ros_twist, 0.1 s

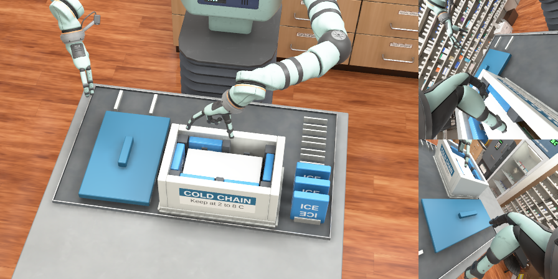R 454 -349 202, 0 0 -100, 90 43 0, 81, tips 13 -16 101, 17 93 103, 3 95 103. L 560 31 172, 17 5 -98, 14 99 7, 63, tips 9 5 105, 16 -29 61, 4 -113 98. Base. Camera 1768 199 1579, -64 -10 -76, -15 99 0

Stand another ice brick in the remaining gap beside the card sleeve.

right_twist: {linear: {x: 0.000, y: 0.000, z: 0.000}, angular: {x: 0.00, y: 0.00, z: 0.00}}
right_gripper: {position: 0.081}
right_thumb: {thumb_x: 0.000, thumb_y: 0.000, thumb_z: 0.000}
right_index: {index_x: 0.000, index_y: 0.000, index_z: 0.000}
right_middle: {middle_x: 0.000, middle_y: 0.000, middle_z: 0.000}
left_twist: {linear: {x: 0.021, y: 0.229, z: 0.025}, angular: {x: 0.00, y: 0.00, z: 0.00}}
left_gripper: {position: 0.063}
left_thumb: {thumb_x: 0.000, thumb_y: 0.000, thumb_z: 0.000}
left_index: {index_x: 0.000, index_y: 0.000, index_z: 0.000}
left_middle: {middle_x: 0.000, middle_y: 0.000, middle_z: 0.000}
cmd_vel: {linear: {x: 0.000, y: 0.000}, angular: {z: 0.00}}
